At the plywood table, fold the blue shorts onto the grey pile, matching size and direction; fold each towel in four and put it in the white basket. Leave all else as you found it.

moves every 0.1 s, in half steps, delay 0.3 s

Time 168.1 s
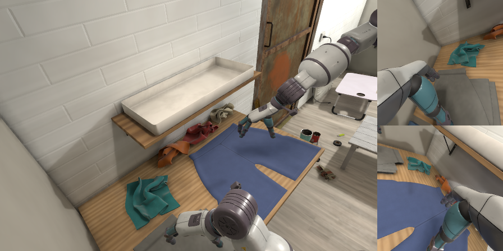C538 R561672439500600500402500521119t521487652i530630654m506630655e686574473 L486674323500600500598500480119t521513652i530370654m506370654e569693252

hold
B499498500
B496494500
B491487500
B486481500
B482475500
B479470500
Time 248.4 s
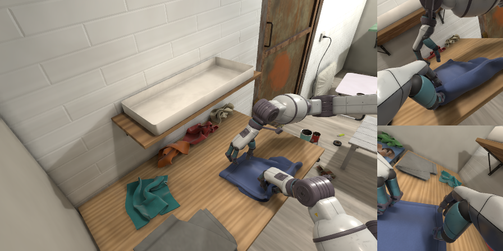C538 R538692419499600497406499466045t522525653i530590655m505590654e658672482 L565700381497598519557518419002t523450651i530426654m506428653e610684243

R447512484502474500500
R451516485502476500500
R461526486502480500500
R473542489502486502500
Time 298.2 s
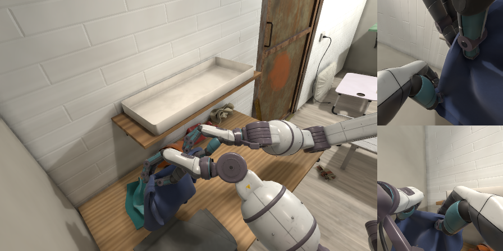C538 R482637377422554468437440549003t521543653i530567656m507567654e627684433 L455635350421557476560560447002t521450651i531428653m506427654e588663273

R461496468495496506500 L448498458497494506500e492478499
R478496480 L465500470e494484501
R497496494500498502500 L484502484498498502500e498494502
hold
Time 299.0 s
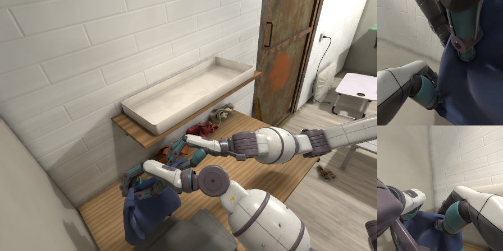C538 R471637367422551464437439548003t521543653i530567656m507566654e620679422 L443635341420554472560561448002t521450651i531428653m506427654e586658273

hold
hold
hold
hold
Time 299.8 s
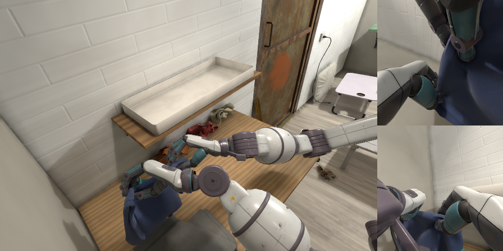C538 R471637367422551464437439548003t521543653i530567656m507566654e620679422 L442635340420554472559561448002t521450651i531428653m506427654e586658273

hold
hold
hold
hold
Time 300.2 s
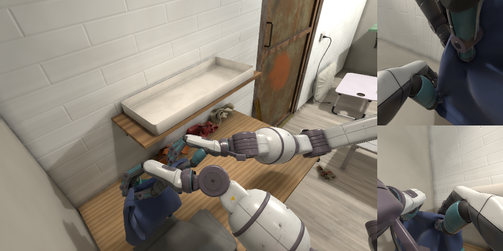C538 R471637367422551464437439548003t521543653i530567656m507566654e620679422 L443635340420554472559561448002t521450651i531428653m506427654e586658273

hold
hold
hold
hold
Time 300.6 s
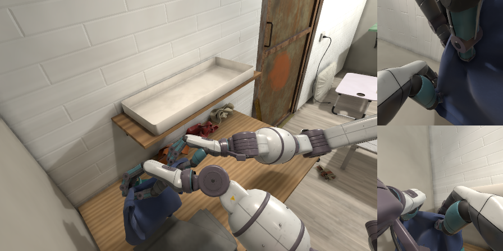C538 R471637367422551464437439548003t521543653i530567656m507566654e620679422 L442635340420554472559561448002t521450651i531428653m506427654e586658273

hold
hold
hold
hold
R499510506500496500500 L491516493500500500500
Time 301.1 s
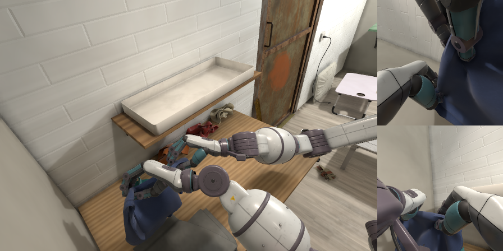C538 R471637367422551464437439548003t521543653i530567656m507566654e620679422 L442635340420554472559561448002t521450651i531428653m506427654e586658273

R493522505500492498500 L486532495500500498500
R489532505500490498500 L483542494500500496500
R490530503500490498500 L485540494502500496500
R500530498500494496500 L493538487
R513526489 L504534482500500498500
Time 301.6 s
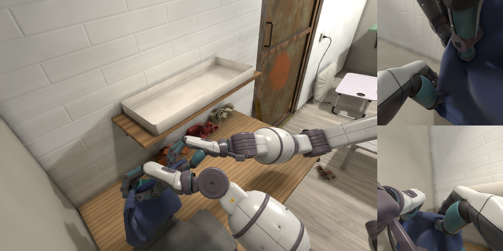C538 R470639367423552462436439547003t521543653i530567656m507566654e620679423 L442638340421554473560561448002t521450651i531428653m506427654e586659273

R518528484500500498500e512518501 L510530479498502498500
R518528484500500498500m500489495e512518499 L510532477
R520526484500500496500e512520497 L511532475500500498500
R522526480500500496500e513522491 L513528475500500496500
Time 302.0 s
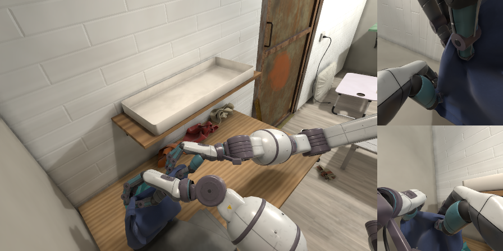C538 R469646366426554460433440544003t521543653i530567656m507566654e621680424 L441646339422557474561560448002t521450651i531428653m506427654e588662273

R524524478500502496500e513522491 L515528473500502496500
R524522478 L517526472500502496500
R525526476502502496500 L517528470
R524524478 L515526471500502496500
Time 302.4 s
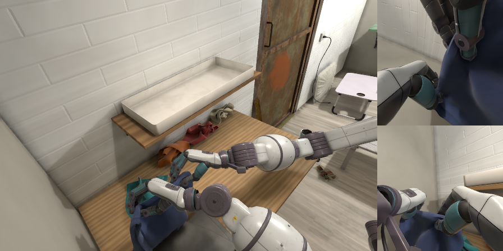C538 R472652362427556460432442544003t521543653i530567656m506566654e623684422 L444652336423559475562558447002t521450651i531428653m506427654e590666268

R524524478500500496500 L515528473e514506463
R522526478500502496500 L515526473500502496500
R522524478501502494500 L517530472501502494500
R525522476501502494500 L515526471501502494500
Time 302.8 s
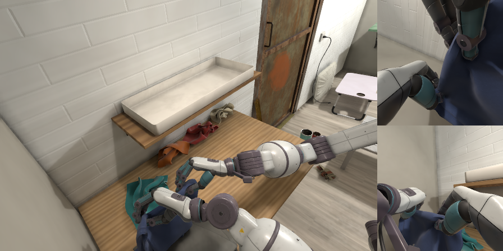C538 R476658357428558462431443545003t521543653i530567656m506566654e626688419 L449658331424561477562557447002t521450651i531428653m506427654e593669261

R524524478501504492500 L515526473499502494500
R522526480501504492500e507512491 L517526476499504492500
R522524480501504492500 L515528473499504492500
R522524480501504492500 L515526473501504492500
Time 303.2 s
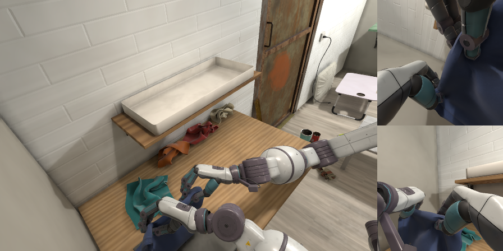C538 R480663353429561464430445545003t521543653i530566656m506566654e628692416 L453664326426564478563555446002t521450651i531428653m506427654e597670254

R523524476501502492500 L515526473501504492500
R522526478503502492500 L517526474499502492500
R522526480503504492500 L517526476499502492500
R522524480501504492500 L517526476501504492500
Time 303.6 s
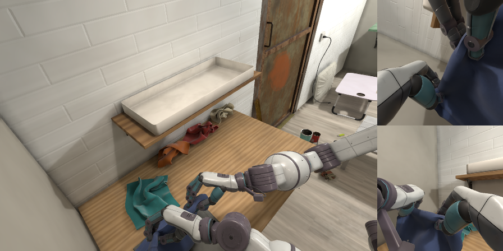C538 R484669349431564466429449548003t521543653i530566656m506566654e630695413 L457669322429567480564552443002t521450651i531428653m506427654e599671247

R522524478501504490500 L515528473501504490500
R522526478503504490500e503506486 L515528473501504490500
R522524478503504490500e503504486 L515524475501506490500
R520524480503506490500e504506482 L515524475501506490500
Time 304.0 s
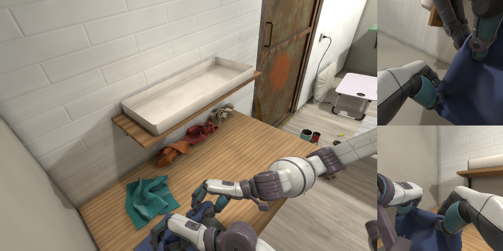C538 R489674344434568469427452549003t521543654i530566655m506566654e631697409 L461675318432571482566548442002t521450651i531428653m506427654e602670241

R520524478503506490500 L515524475501504490500
R520526478503504490500 L517526476501504490500
R520524478503504490500e496496498 L517526476501506492500
R522526480503506490500e489486511 L517526476503506490500
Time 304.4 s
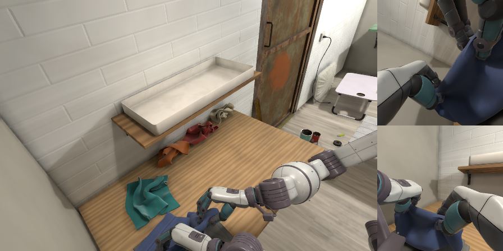C538 R493679340437573472426456551003t521543654i530566655m506566654e632699405 L465680313436576485566544440002t521450651i531428653m506427654e605669235

R520526480503506490500e491490505 L515526475503504490500
R520526480503504490500e497496492 L515524475501504490500
R520526478503504488500e492492495 L515526475501506488500
R520526478503504488500e485484505 L517524476503508488500
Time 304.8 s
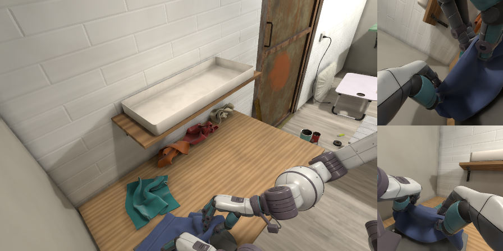C538 R497685336441577476425460553003t521543654i530566655m506566654e632698404 L469686309441580488567540437002t521450651i531428653m506427654e608668229

R518526480503504488500e488488501 L517526476503508486500
R518526480501504486500e493494489 L515526475501506486500
R518526478501504486500e489488493 L515526475501506486500
R518528478503502488500e484480502 L515528475503506486500
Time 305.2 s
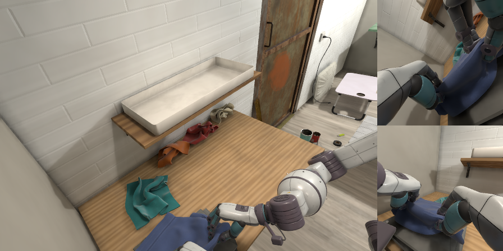C538 R501690331445581479425463555003t520543654i530566655m506566654e630697404 L472691305446584491567536435002t521450651i531428653m506427654e610665224

R518526480503502488500e486484499 L515526475503508486500
R518524480503504488500e486484497 L514524477501508488500
R514516485e490488497 L510516485501504492500
R505506494500500496500e494494499 L503508492
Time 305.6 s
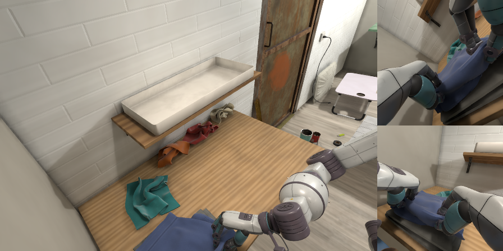C538 R505696327451585482424469556003t520543654i530565655m506566654e628694403 L476696300454588495567531432002t522450651i531428653m506427654e612662220

hold
hold
R502504498
hold
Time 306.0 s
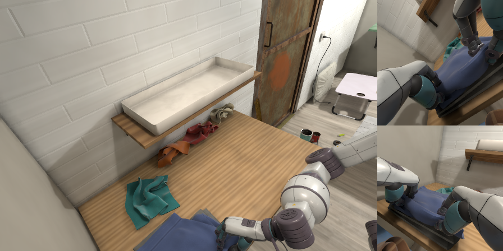C538 R507699325455588484423471557003t520543654i530565655m506567654e626692402 L479699298458591497566528430002t522450651i531427653m506427654e612661218

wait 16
R502504496502500500500e496492504 L500502496502500500500
R505504492504500500500t504531489i499481492m500491496e489486507 L505500494506500501500t502481493i499515495m500507497
R505502492504500500500t502515496i500495497m500499499 L505500492t501498499i499504499m500499499
R507500493t501506499i500502499m500502500 L505500494t500508502i499499501m500498501
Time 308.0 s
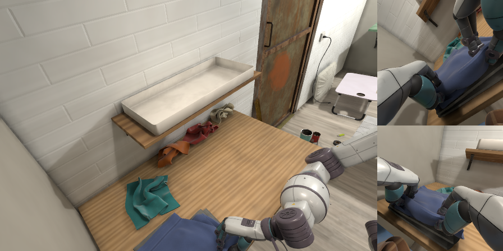C538 R507699325455588483423472557003t520543654i530565655m506567654e626692402 L479699298458591497566528430002t522450651i531427653m506427654e612661218

R507498495t501501500i501508500m500505500 L503496494t500513502i499494501m500494501
R509496493t501504499i500502499m500501499 L507496493t500510502i500497501m500497501
R520492480t502500499i500504499m500503499e496494498 L518494480t500511501i500494500m500495500
R534486467500500498500t502496499i500506499m500506499e485478505 L532490467500500502500i500492500m500494500
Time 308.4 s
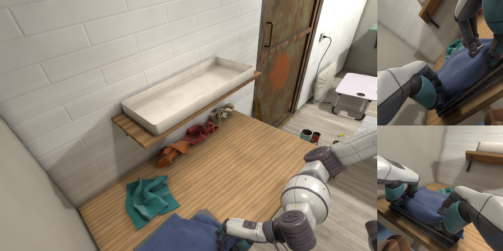C538 R508699324454588486423469557005t520543654i530568655m506569655e624690403 L480699297458591500566530431006t522453652i530426654m506426654e614661217

R539476478503500492500t501491499i500511498m500510499e479472508 L533484471499494510500t500507500i500489500m500492500
R536468498505500486500t500487499i500511499m500513499e481474506 L530482485498488518500i500493500
R533464511508500483500t500489500i500509501m500510500 L524484497498484520500i500498500
R528462517508500481500t500497501i500501502m500501501 L522482502498484522500t500501500i500502500
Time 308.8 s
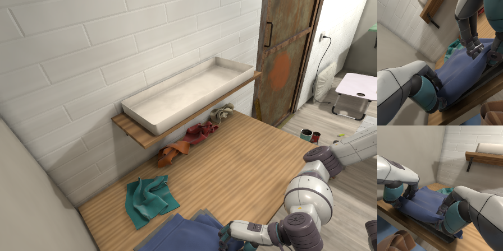C538 R513697319455588486423470557015t522541653i530576654m506577654e622687404 L484697292457590499566531431029t522467653i530417655m506419654e619660210

R523464527506500483500t500498501i500501501m500500501 L517484512498488518500t500501500i500501500m500499500
R518464538503500486500t500499500i500501500m500500501 L514484522497490512500e505524509
R513466548503500488500m500502500 L509484529497490508500t500501500i500499500m500499500
R513466550503498488500i500501500m500501500 L508484535497492508500t500501500m500499500
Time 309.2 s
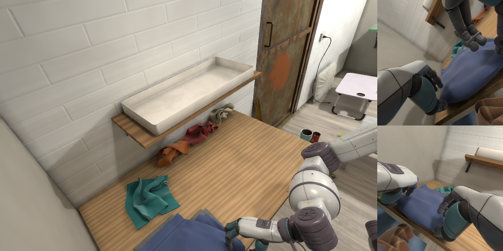C538 R519690321464593490421475555036t522530653i530586655m506587654e620684404 L488693291446584494568539438036t521470653i530413655m506414655e625663208

R513466548503498488500t500499500i500501500m500501500e494482534 L511486533497492508500t500501500i500499500m500499500
R515466548501498490500t500498500i500502500m500501500e494480536 L511488531497492508500t500501500
R515466548501500490500 L511486529497492508500t500501500i500499500m500499500
R515468550503500490500m500501500 L511484533497492508500t500501500
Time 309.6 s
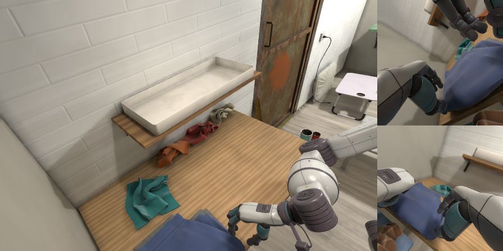C538 R524682331473596491418482554037t522529653i530587655m506587655e619681411 L490689297440579488569543442037t521471653i530413655m506413655e625670211

R515474552505498492500 L510486541500494502500t500501500i500499500m500499500
R514482558505496494500m500501500e500476558 L511488551502498496500t500501500
R514488562504496496500e497454582 L509486553503498492500t500501500
R513486564504498496500t500499500i500501500m500501500e497442590 L510486557503498492500t500501500i500499500m500499500
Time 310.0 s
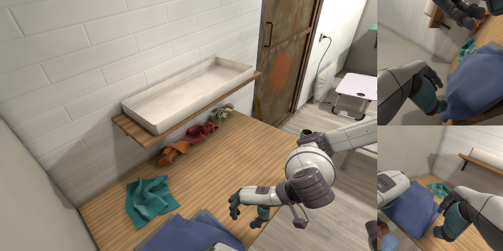C538 R527676340478597492417486554040t522528653i530588655m506588655e618679416 L492686302437576484569546445039t521471653i530412655m506412655e624674215

R516486562504498496500e504458575 L510484555503498492500t500501500
R516486562505496494500e512478560 L512486556503500492500
R516486560505496494500e517490552 L509484553503498492500t500501500
R516486562504496496500t500499500m500501500e519490550 L510486555505498492500t500501500i500499500m500499500
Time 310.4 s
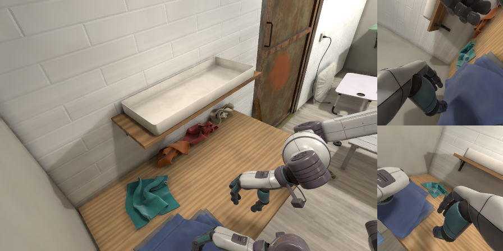C538 R530673353481598495415486551041t522527653i530589655m506589655e618671431 L494683313440579485572544447041t521472653i530411655m506411655e619676222

R516486562504496496500 L510486555505498492500
R516486562504496496500i500501500 L510484555503500492500t500501500
R516486562504498496500 L510486555503500492500
R514486562504498496500t500499500m500501500 L508484555503498492500t500501500i500499500m500499500
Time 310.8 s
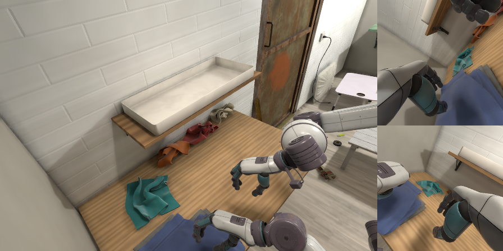C538 R533670365484599498414486549042t521527653i530589655m506589655e621668443 L497680325445582486575542449042t521473653i530411655m506410655e613678231

R516486562504496496500e523484549 L510488555503498492500e473496543
R516488562504496496500e525484551 L510486555505498492500
R520492558504496498500e529490549 L509488549505498490500
R523502551504496500500e535500546 L509492545505500488500
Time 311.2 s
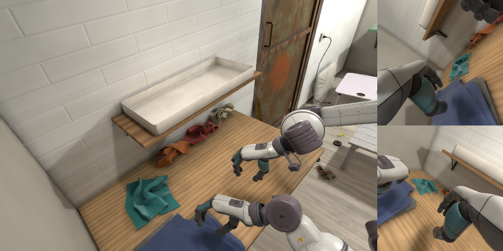C538 R537667380486599501412487546044t521526653i530590655m506591655e627665455 L499677338450586488578538451044t521474653i530409655m506409655e607678242

R525506549504496500500 L510492541507500491500
R525506549502496500500 L510496541507500491500
R527504549502496500500 L510496543507498489500
R525504551502496500500 L510494543507498489500
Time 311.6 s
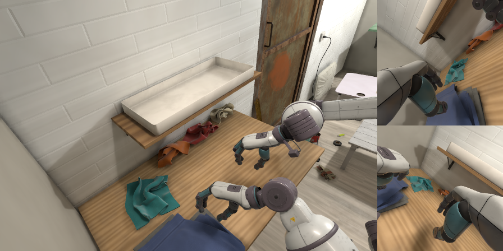C538 R541666391486599503411486543045t521526653i530590655m506591655e632664463 L501675347455589490581535452045t521474653i530409655m506409655e603678248

R525504551502496500500 L510494543507500491500
R525506549502496500500e545494547 L510494541507500491500
R525506549502496500500 L510494543507498491500
R523504547502496500500 L508494541505498490500
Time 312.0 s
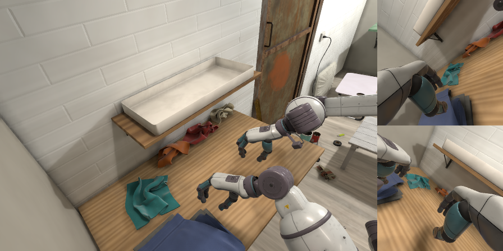C538 R546666401486599505410485540045t521526653i530590655m506591655e641665472 L503674356462593495584531455045t521474653i530409655m506409655e600678256

R515502530 L505496527503500492500
hold
hold
R500500498
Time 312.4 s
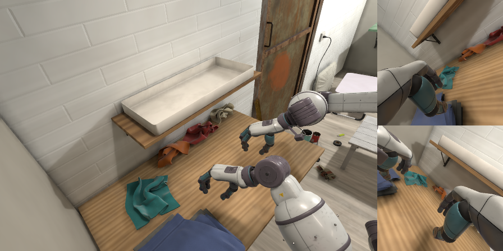C538 R551668411485599506409484537045t521526653i530590655m506591655e650664481 L506673365469595499586528457045t521474653i530409655m506409655e598678264

hold
hold
R500500502 L502500502
R500500502 L502500502
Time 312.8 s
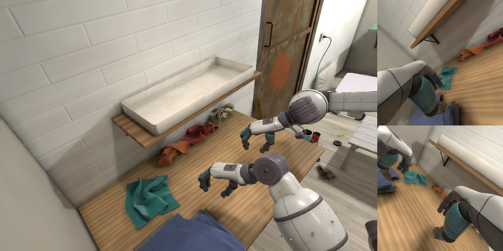C538 R552668412485599506408484537045t521526653i530590655m506591655e652664482 L506673366470596500586527457045t521474653i530409655m506409655e597678265

hold
hold
hold
B508501499
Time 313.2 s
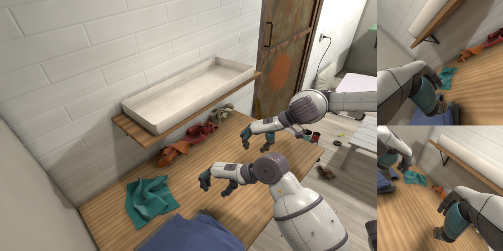C538 R552668413485599506408484537045t521526653i530590655m506591655e652664482 L506673366470596500586527457045t521474653i530409655m506409655e597678265

B522502497
B537503494
B550505492
B558506490
B561506490
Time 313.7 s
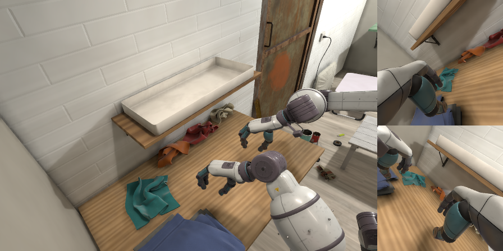C538 R548666414484599506409483537045t521526653i530590655m506591655e649664483 L502671368470595500586527456045t521474653i530409655m506409655e593678266

B559505491
L502496500 B552504492
B542504493
R504498500 B528503495
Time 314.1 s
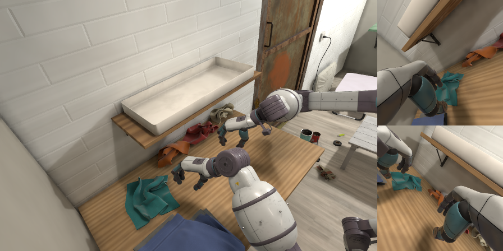C538 R525668422485599507410484540045t521526653i530590655m506591655e630664487 L478673377470596501585526454045t521474653i530409655m506409655e569678272

B513501498
hold
hold
hold
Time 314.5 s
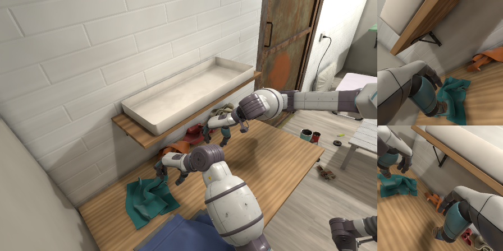C538 R510669428486599507410485541045t521526653i530590655m506591655e615664491 L462674384471596501584526452045t521474653i530409655m506409655e549678278

hold
hold
hold
hold
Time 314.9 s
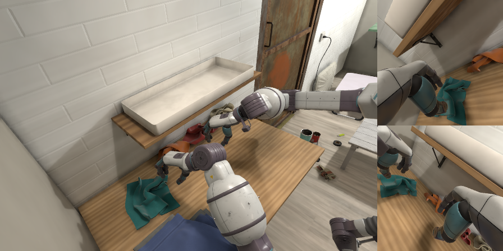C538 R512667428485599507410484541045t521526653i530590655m506591655e615664492 L464672383470595501584527453045t521474653i530409655m506409655e549678278

hold
hold
hold
R482510480 L483506488500504498500
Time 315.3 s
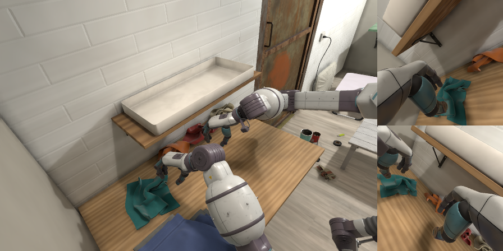C538 R511668428485599507410484541045t521526653i530590655m506591655e614664492 L463673383470596501584527453045t521474653i530409655m506409655e549678278

R468518462500498498500 L466512476501508494500
R457524449 L457516469501508494500
R457522449498498498500 L457516471501510494500
R459522451498498498500e460508462 L459514474501510494500
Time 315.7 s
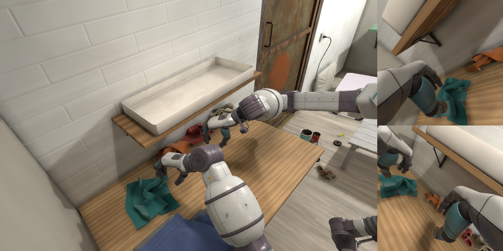C538 R509669425485599506410484541045t521526653i530590655m506591655e613665491 L461673382471596501583526451045t521474653i530409655m506409655e549678278

R461520454e462504464 L459512472501508494500
R459520453500498500500 L461514472501508494500
R459522453498498500500 L459514472503510494500
R459524453498498498500 L459514472503510494500
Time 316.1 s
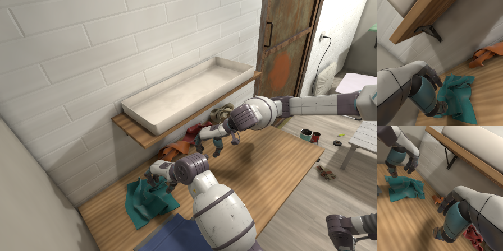C538 R500674415488599506409487540045t521526653i530590655m506591655e604667482 L452677376476597503581521445045t521474653i530409655m506409655e548675275

R461524452 L459516472501508494500
R459522451500496500500 L459516472501508494500
R459522453500496500500e468500460 L459514474501510494500
R459520453498498500500e468498460 L459512474501510494500
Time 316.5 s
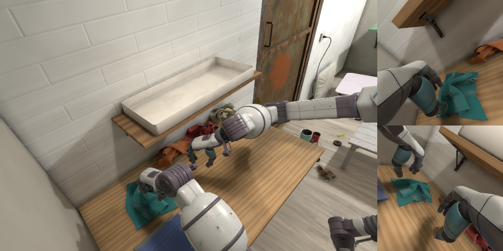C538 R492678405489599505409488539045t521526653i530590655m506591655e596669473 L444680370481598505578518440045t521474653i530409655m506409655e547672273

R461520454498498500500e470500459 L461516474501508494500
R458526459498498498500 L464524478499508494500
R457530469498500496500 L470528483497510494500
R457534473496500496500 L473532487497512494500
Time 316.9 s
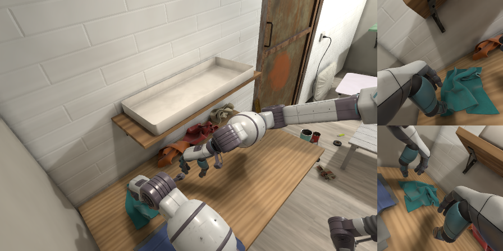C538 R482683394491599504408490537045t521526653i530590655m506591655e587669462 L435684364487599506574514435045t521474653i530409655m506409655e544668275

R457534473496500496500 L473534487495510493500
R457534471498500496500 L473532489495510493500
R457532471498500496500 L475532489495510493500
R457532471498500496500 L473532487497510494500
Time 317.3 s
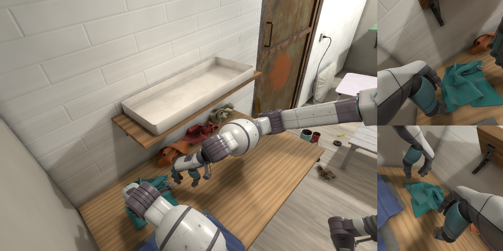C538 R473690388495600502407494537045t521526653i530590655m506591655e582670453 L429690361493600505570508429045t521474653i530409655m506409655e542665279

R459532474498500498500e480494462 L473532489497510494500
R470534483498500498500 L483534494496508496500
R483534492 L492534499496504498500
R490536495498500500500 L498536500
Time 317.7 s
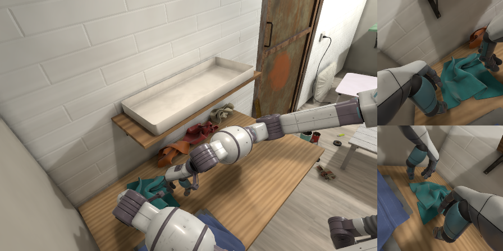C538 R465696382498600501407498537045t521526653i530590655m506591655e578670445 L424696359498600502565503424045t521474653i530409655m506409655e539661284

R490532495498500500500 L498532500498502500500
R494520497 L500522500
R498508500
hold
